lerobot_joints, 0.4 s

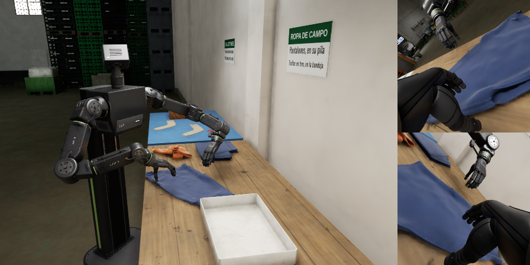R joints 15 44 -39 126 50 -56 -7, 403 -76 891, 10 16 -98, 51 84 19, 70, tips 12 -2 104, 17 80 105, 3 80 105, -10 81 102, -24 82 89. L joints 55 47 -65 83 106 -70 -76, 503 186 890, 2 -6 -100, 15 99 -6, 60, tips 12 -3 104, 18 -75 105, 3 -76 106, -11 -76 102, -23 -77 91. Torso joints 757. Base. Camera 1195 -1057 1470, -50 82 -28, 86 52 -1
{"right_j1.pos": 15.3, "right_j2.pos": 43.6, "right_j3.pos": -38.7, "right_j4.pos": 126.1, "right_j5.pos": 50.2, "right_j6.pos": -56.4, "right_j7.pos": -7.3, "right_grip.pos": 87, "right_thumb_x.pos": 12.5, "right_thumb_y.pos": -2.4, "right_thumb_z.pos": 104.4, "right_index_x.pos": 17.4, "right_index_y.pos": 80.1, "right_index_z.pos": 105.1, "right_middle_x.pos": 3.3, "right_middle_y.pos": 80.0, "right_middle_z.pos": 105.5, "right_ring_x.pos": -10.3, "right_ring_y.pos": 80.7, "right_ring_z.pos": 102.2, "right_little_x.pos": -23.5, "right_little_y.pos": 81.5, "right_little_z.pos": 89.2, "left_j1.pos": 55.3, "left_j2.pos": 47.4, "left_j3.pos": -65.3, "left_j4.pos": 82.9, "left_j5.pos": 106.3, "left_j6.pos": -70.4, "left_j7.pos": -76.5, "left_grip.pos": 75, "left_thumb_x.pos": 12.3, "left_thumb_y.pos": -2.7, "left_thumb_z.pos": 104.3, "left_index_x.pos": 17.6, "left_index_y.pos": -75.4, "left_index_z.pos": 105.3, "left_middle_x.pos": 3.2, "left_middle_y.pos": -76.0, "left_middle_z.pos": 105.5, "left_ring_x.pos": -10.7, "left_ring_y.pos": -76.2, "left_ring_z.pos": 101.9, "left_little_x.pos": -22.9, "left_little_y.pos": -77.1, "left_little_z.pos": 90.9, "t1.pos": 756.6, "forward.pos": 0.0, "left.pos": 0.0, "turn_left.pos": 0.0}

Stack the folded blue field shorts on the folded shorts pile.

{"right_j1.pos": 16.0, "right_j2.pos": 40.3, "right_j3.pos": -42.8, "right_j4.pos": 126.1, "right_j5.pos": 48.5, "right_j6.pos": -58.1, "right_j7.pos": -9.2, "right_grip.pos": 87, "right_thumb_x.pos": 12.6, "right_thumb_y.pos": -2.3, "right_thumb_z.pos": 104.4, "right_index_x.pos": 17.4, "right_index_y.pos": 80.3, "right_index_z.pos": 105.1, "right_middle_x.pos": 3.3, "right_middle_y.pos": 80.2, "right_middle_z.pos": 105.5, "right_ring_x.pos": -10.3, "right_ring_y.pos": 80.7, "right_ring_z.pos": 102.1, "right_little_x.pos": -23.5, "right_little_y.pos": 82.0, "right_little_z.pos": 89.3, "left_j1.pos": 61.8, "left_j2.pos": 41.7, "left_j3.pos": -73.7, "left_j4.pos": 75.3, "left_j5.pos": 108.2, "left_j6.pos": -75.1, "left_j7.pos": -84.6, "left_grip.pos": 75, "left_thumb_x.pos": 12.4, "left_thumb_y.pos": -2.5, "left_thumb_z.pos": 104.3, "left_index_x.pos": 17.5, "left_index_y.pos": -75.1, "left_index_z.pos": 105.1, "left_middle_x.pos": 3.2, "left_middle_y.pos": -76.1, "left_middle_z.pos": 105.6, "left_ring_x.pos": -10.7, "left_ring_y.pos": -76.4, "left_ring_z.pos": 101.9, "left_little_x.pos": -22.6, "left_little_y.pos": -77.1, "left_little_z.pos": 90.9, "t1.pos": 756.3, "forward.pos": 0.1, "left.pos": 0.2, "turn_left.pos": 0.0}
